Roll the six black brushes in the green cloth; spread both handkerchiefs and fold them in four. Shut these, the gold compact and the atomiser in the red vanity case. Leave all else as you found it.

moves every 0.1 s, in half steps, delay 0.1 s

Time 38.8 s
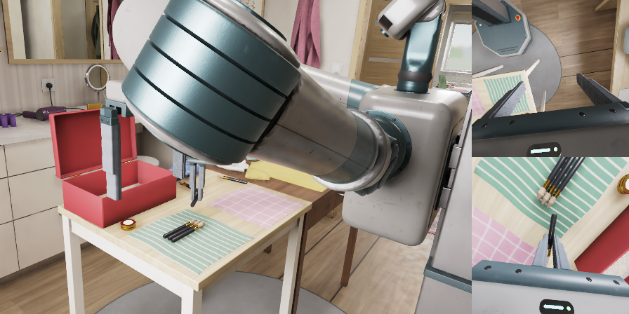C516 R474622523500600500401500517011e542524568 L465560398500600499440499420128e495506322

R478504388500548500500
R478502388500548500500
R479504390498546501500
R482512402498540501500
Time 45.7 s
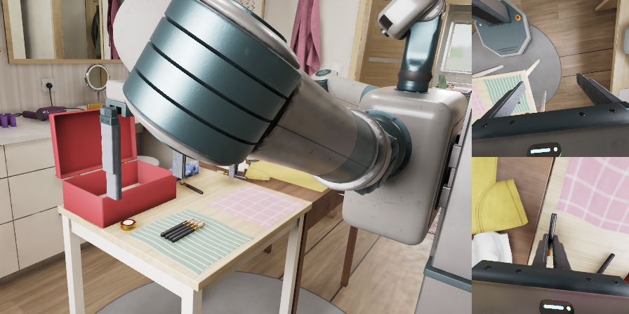C516 R504626599500600501452500412012e584534600 L465560398500600499440499420128e495507322

R473482417499538498500e462462477
R471498407499544498500
R468502402499546498500
R468504402500546500500
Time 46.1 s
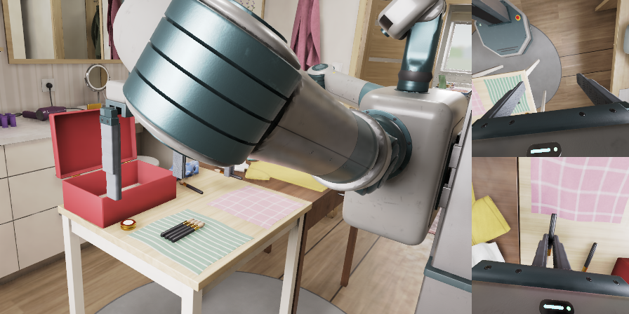C516 R499622585501600501435501424012e580529598 L465560398500600500440499420128e495507322

R468504402498546501500
R468504402498546501500
R468504402498546501500
R468504402500544500500e438478455
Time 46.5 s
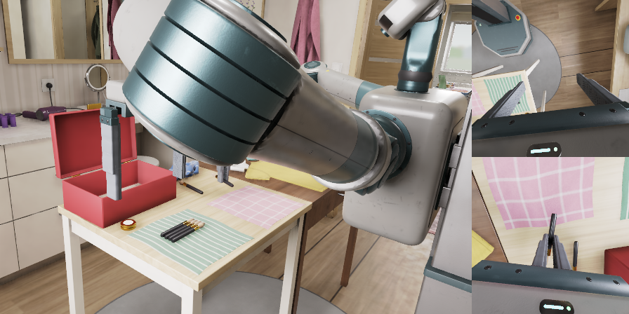C516 R494623568500600501417501444012e571527593 L465560398500600499440499420128e495506322

R469504401498544501500e435478451
R469504401498544501500
R468502402498546501500
R468502402498546501500
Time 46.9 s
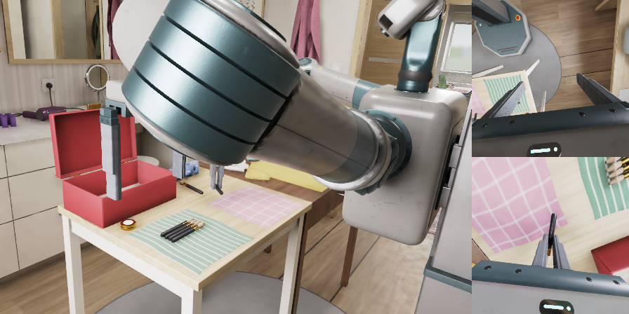C516 R489623551500600500406500467012e561525586 L465560398500600499440499420128e495506322

R468502402500546500500
R468504402500546500500
R468504402498546501500e436482430
R469504401498546501500
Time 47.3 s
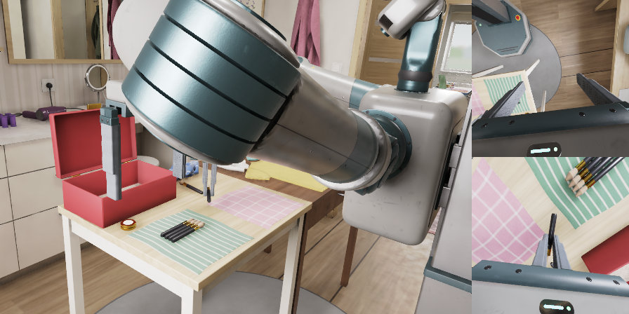C516 R483623535500600501400501493012e551524578 L465560398500600499440499420128e495506322

R469504401498546501500
R469504401500546500500
R468504402500544500500
R468504402498544501500
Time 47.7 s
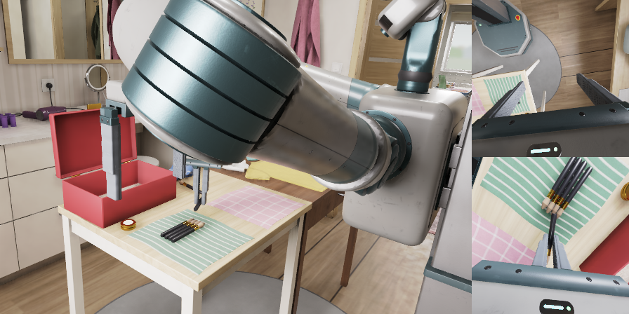C516 R478623518500600500402500520012e542522567 L465560398500600499440499420128e495506322

R468502402498546501500
R468502402498546501500
R469504404500544500500
R473516417500538500500
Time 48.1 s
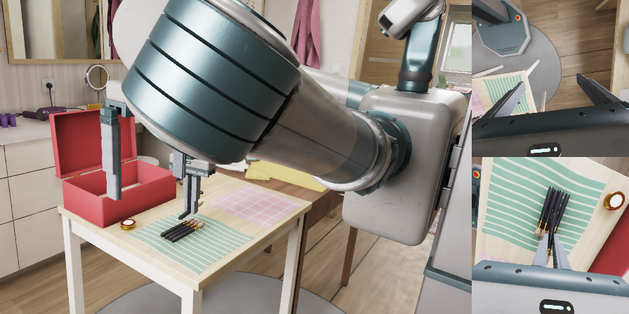C516 R472623502500600500411500545012e533522554 L465560398500600499440499420128e495506322

R479526435498530501500e464504426
R487534461498518501500e474512448
R494532483
R498524497
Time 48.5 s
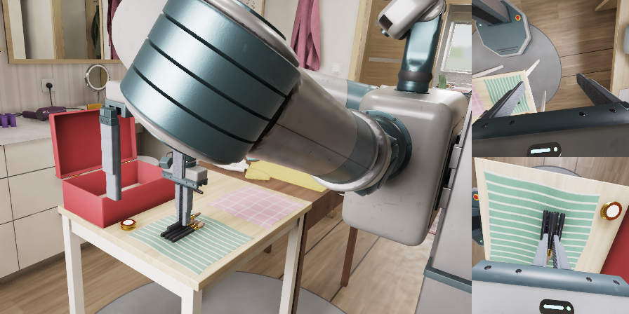C516 R469626491501600500419500558012e528524544 L465560398500600500440499420128e495506322

hold
hold
hold
hold
R499504503
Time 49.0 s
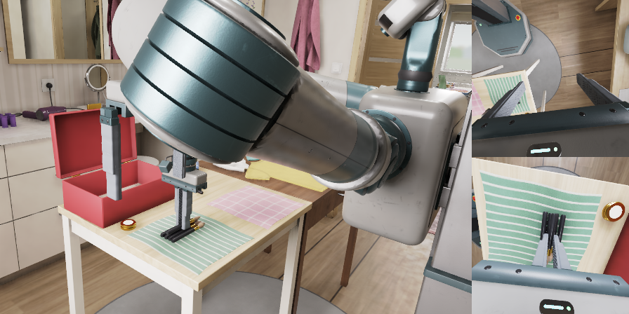C516 R469628491500600500419500559012e527525543 L465560398500600500440499420128e495506322

R500506504500502500500
R500510504
R499510503
R499510503
hold
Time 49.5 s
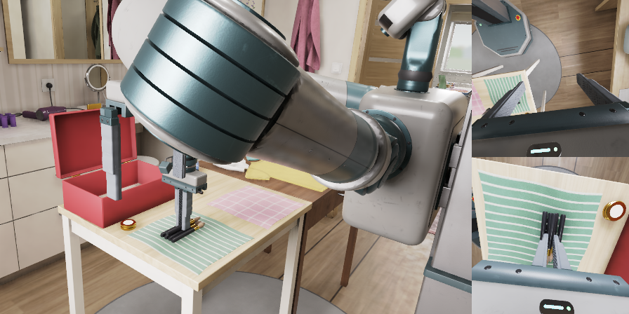C516 R469629491500600500420500560012e527526543 L465560398500600500440499420128e495506322

hold
hold
R499504503500500500510
R499504503500500500505
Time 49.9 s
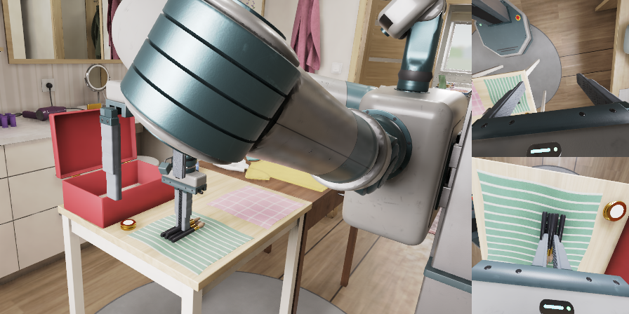C516 R469629491500600500420500560012e527526543 L465560398500600500440499420128e495506322

hold
R499504503
R499500503
R499490503
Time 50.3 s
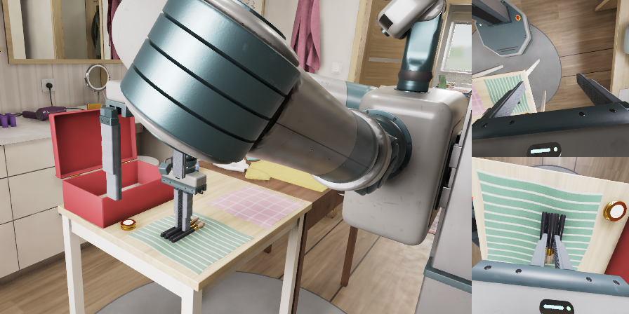C516 R469629491500600500420500560017e526526542 L465560398500600500440499420128e495506322

R500476507500496500500
R498460516500492500500
R498460534500484500500
R497472559500472500500
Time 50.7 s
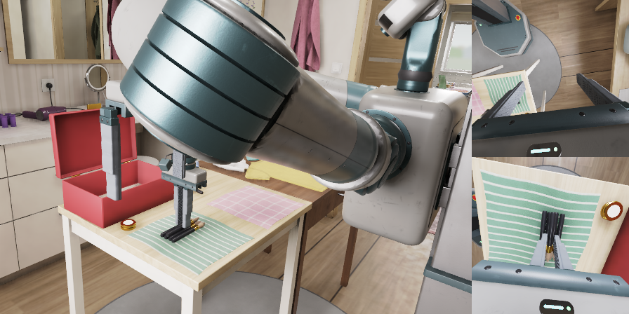C516 R469626492500600500419500558017e527524543 L465560398500600500440499420128e495506322

R496490579500462500500
R495500589500456500500
R496504593500454500503
R496504593500452500500
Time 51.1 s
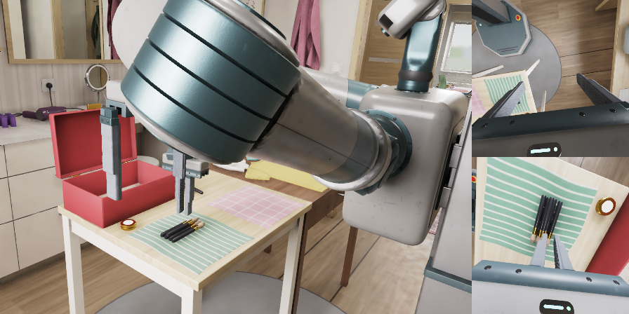C516 R468622502500600501409500542017e531523551 L465560398500600500440499420128e495506322

R496502593500452500500
R496502593499452498500
R496504593499454498500
R494506594500454500500
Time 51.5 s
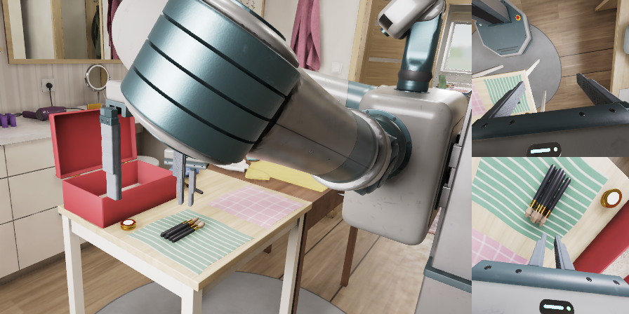C516 R468622517500600500401500515020e536526560 L465560398500600500440499420128e495506322

R496504593500454500503
R493504593500454500500
R496504593500454500500
R496504593500452500500
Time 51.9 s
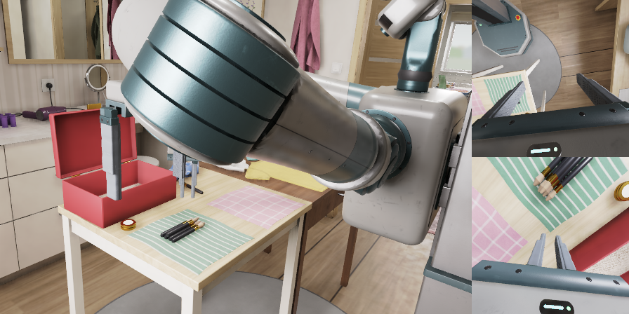C516 R467622532500600500401500489023e541529567 L465560398500600500440499420128e495506322

R496504593500452500500e517502520
R495504591500452500500e512506516
R496504593500454500503
R496504593500454500500
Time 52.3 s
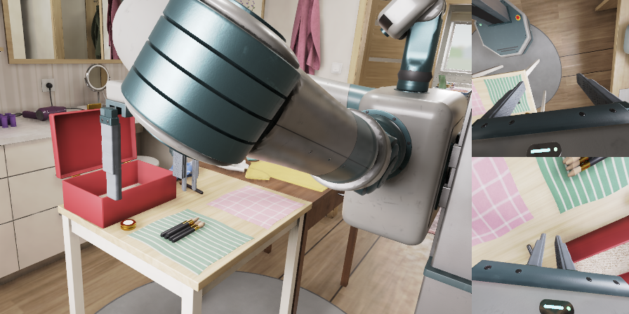C516 R466622547500600500407500462023e544532572 L465560398500600500440499420128e495506322

R496506593501454502500
R495506591501452502500
R495514581501458502500
R497530569500466500500
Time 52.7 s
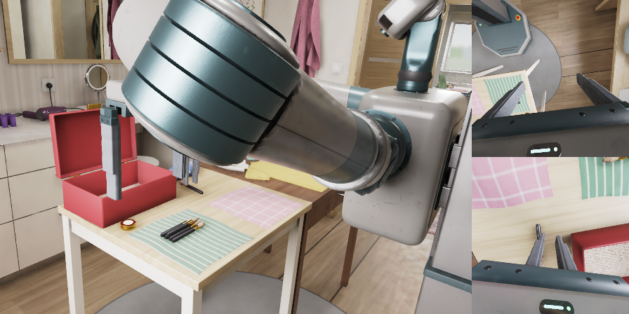C516 R466622562500600500421500439026e547535576 L465560398500600500440499420128e495506322

R497546547500478500500
R497554528500488500500
R499552513
R499538506
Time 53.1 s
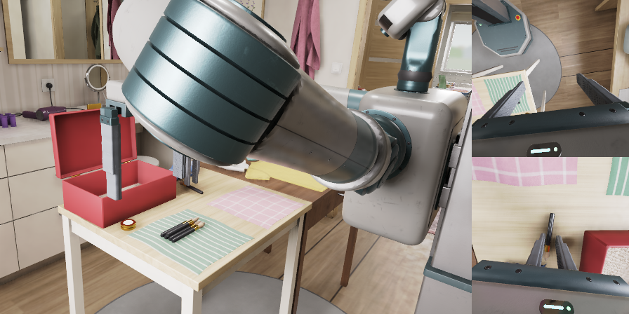C516 R465628571500600499431500427026e548541576 L465560398500600500440499420128e495506322

R499524503
hold
hold
hold
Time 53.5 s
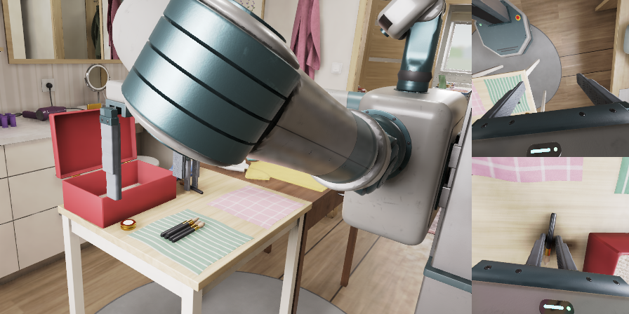C516 R465633572500600500432500427026e547544576 L465560398500600500440499420128e495506322

R499504503500500500474
hold
hold
hold
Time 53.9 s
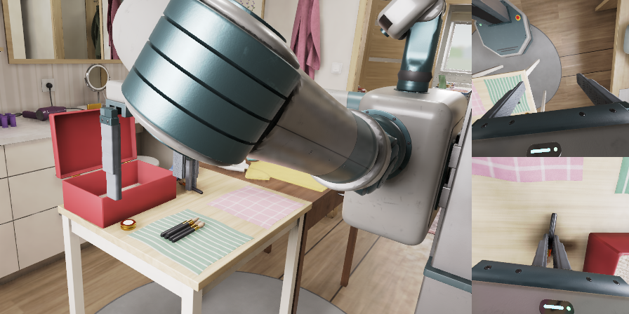C516 R465633572500600500432500427012e547544576 L465560398500600500440499420128e495506322

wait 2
R499484503
R500464500
R502446484500508500500
R503446465500518500500
R505462442499528498500
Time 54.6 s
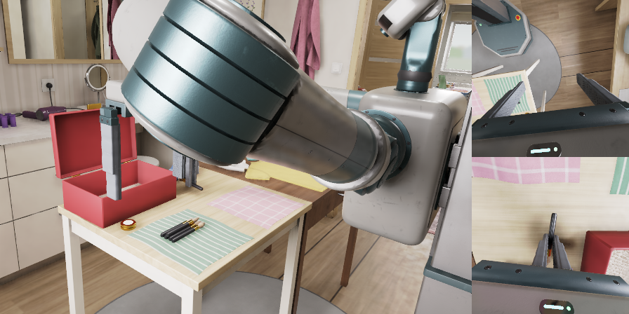C516 R465628571500600500431500428012e548540577 L465560398500600500440499420128e495506322

R506480427499536498500e488456481
R507494419499542498500e483464478
R508498416500544500500
R510502415500546500500
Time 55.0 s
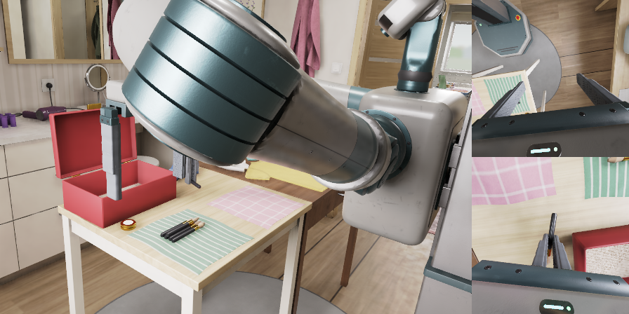C516 R466622560500600500419500442012e547534575 L465560398500600500440499420128e495506322

R507500415498546501500
R508502412497546499500
R508502412497544499500
R508502412499544498500
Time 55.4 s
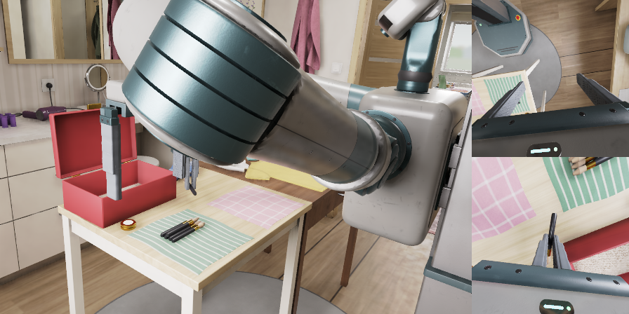C516 R467622545500600501406500465012e545531572 L465560398500600500440499420128e495506322

R509502414500544500500
R509502414500546500500
R509502414498546501500
R507500415497544499500e466474448
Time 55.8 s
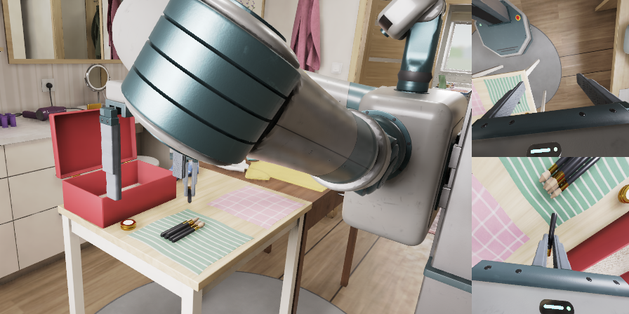C516 R469622530500600501401500490012e541528567 L465560398500600500440499420128e495506322

R506500413497544499500
R507500415499544498500
R509502414500546500500
R509500414500546500500
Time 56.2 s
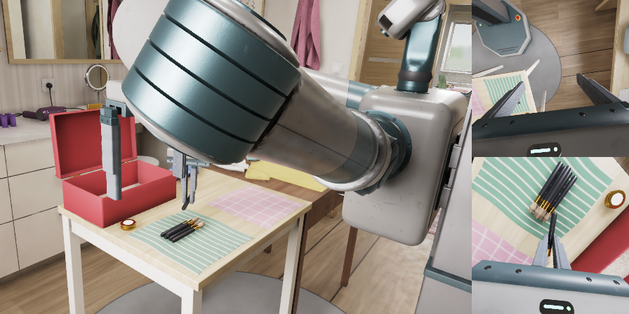C516 R470621516500600500401500516012e536524560 L465560398500600499440499420128e495506322

R509500414500544500500
R508502412498544501500
R507504415498544501500
R506510425498538501500
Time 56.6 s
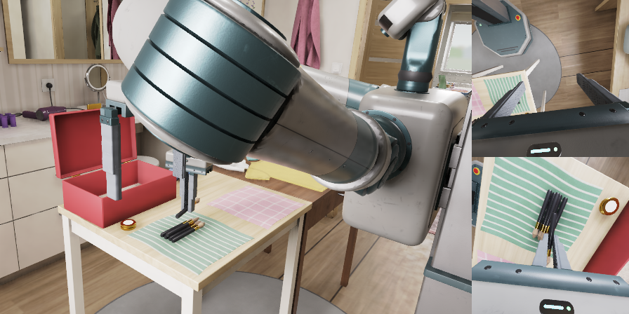C516 R471621501500600500409500541012e532522551 L465560398500600499440499420128e495506322

R506520439500532500500
R504528462499520498500
R501530483
R501522497
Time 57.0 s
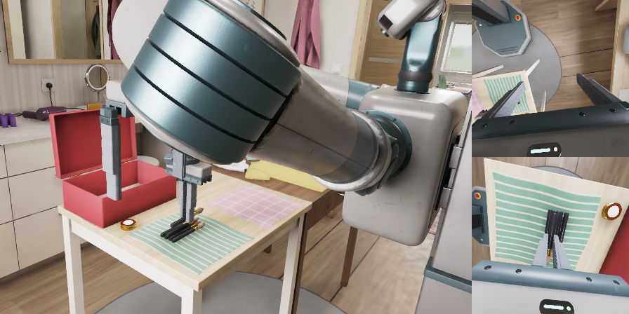C516 R472623489500600500418500558012e528521544 L465560398500600500440499420128e495506322

hold
hold
hold
R499504503
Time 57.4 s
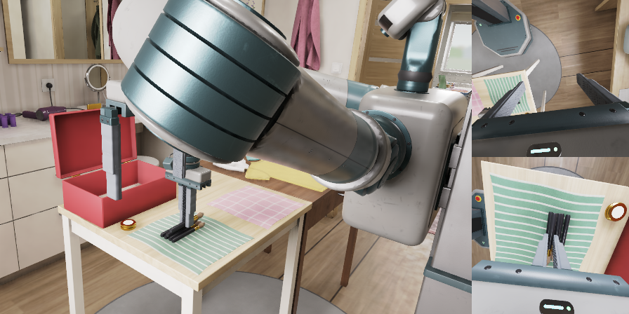C516 R472625489500600500419500559012e528523544 L465560398500600500440499420128e495506322

R499506503
R499508503
R499510503
R499510503
hold
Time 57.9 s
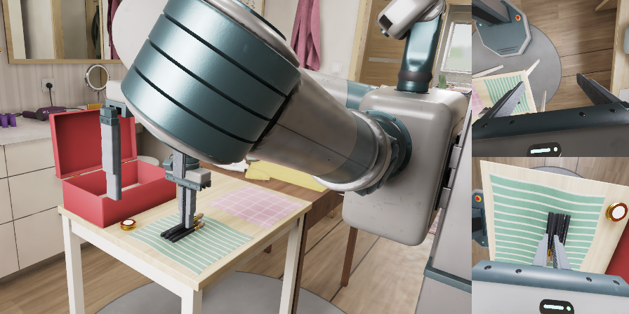C516 R472626489500600500419500559012e527524543 L465560398500600500440499420128e495506322

R497508502
hold
hold
hold
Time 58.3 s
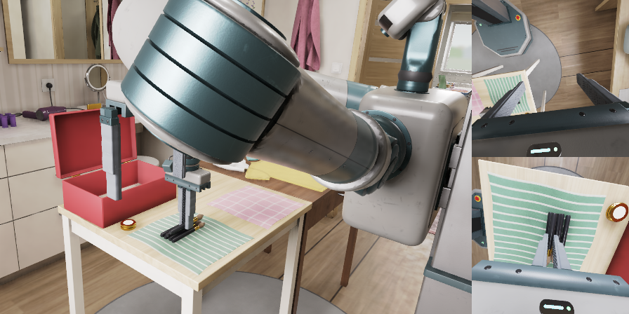C516 R471627489500600500419500559012e527524543 L465560398500600500440499420128e495506322

hold
R501504502500500500510
R501504502500500500505
hold
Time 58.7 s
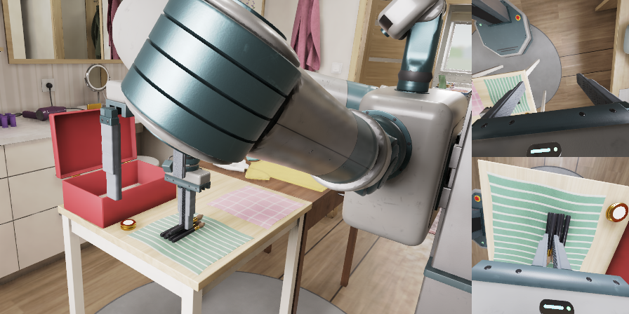C516 R471627489500600500419500559019e527524543 L465560398500600500440499420128e495506322

R499504503
hold
hold
R499502503 L499500506
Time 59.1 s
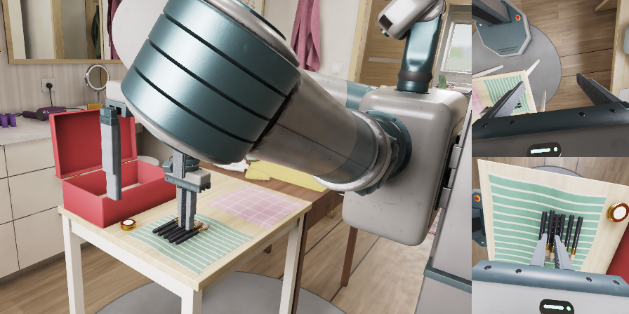C516 R471627489500600500419500559017e527524543 L465560398500600500440499420128e495506322

R499492503e496482486 L499492506e500508493
R499476503e496466486 L499476506e500492493
R499458503e497448488 L500456504e502474492
R501444502e498438489 L500440504e505458492
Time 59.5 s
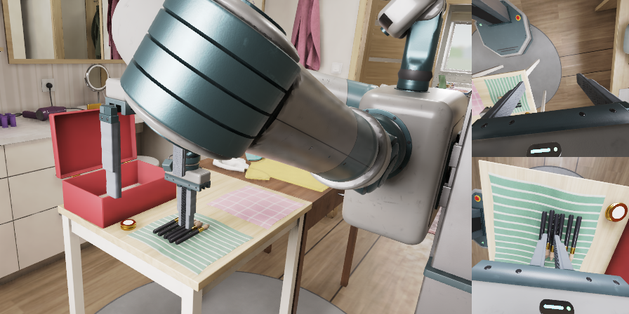C516 R471626489500600500419500559017e527522543 L465559398500600500440499420128e495504322

R501438502e498436489 L500436504e505454492
R501440502e498438489 L499438506e503456493
R499448503e495442489 L499446506e500464493
R499448503e495442489 L498448504e500464493
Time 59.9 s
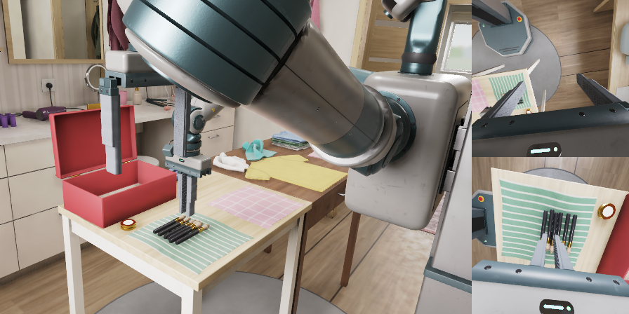C516 R471615489500600500419500559017e527513543 L466548398499600500440499420128e496494323

R499450503e495442489 L498448504e501464490
R499456503e494446487 L499454506e498468489
R499472503e493460485 L499470506e496484491
R499488503e494480487
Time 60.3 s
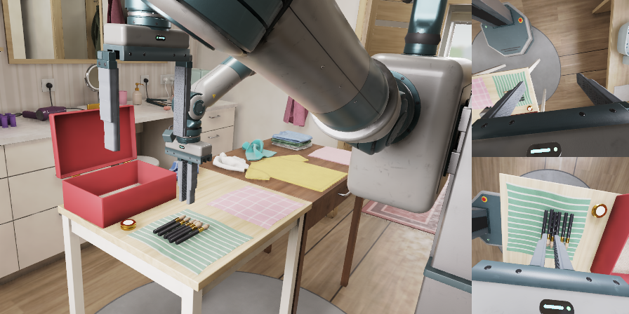C516 R471607489500600500419500559017e527504543 L465539398500600500440499420128e495485322

hold
hold
hold
hold
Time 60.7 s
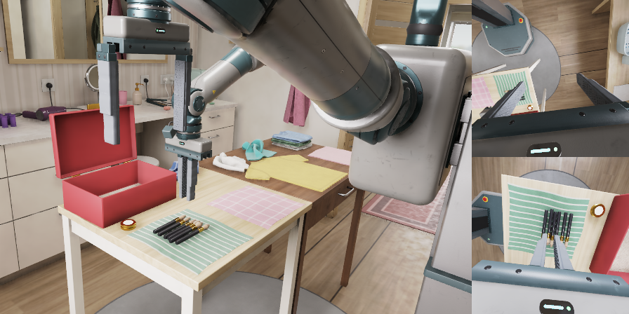C516 R471605489501600500419500559017e527502543 L465538398500600500440499420128e495483322

hold
R498508523500500500503
R494518547500502500507
R490528580
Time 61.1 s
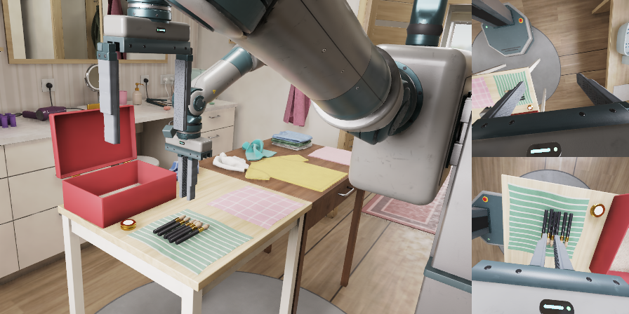C516 R471605489500600500419500559018e527502543 L465538398500600500440499420128e495483322

R487536606498502501504
R485542621
R486544626
R487538609501500502500
